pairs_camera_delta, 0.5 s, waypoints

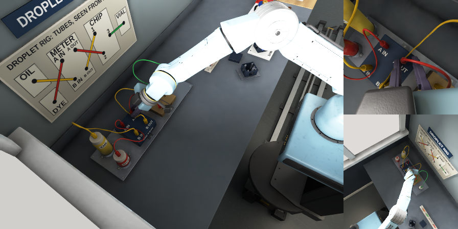R -141 -5 752, -62 55 55, -27 -81 52, 22. Camera 1545, -6 -52 -85

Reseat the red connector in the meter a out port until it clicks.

position x=+0 y=+0 z=+0 grip=-22
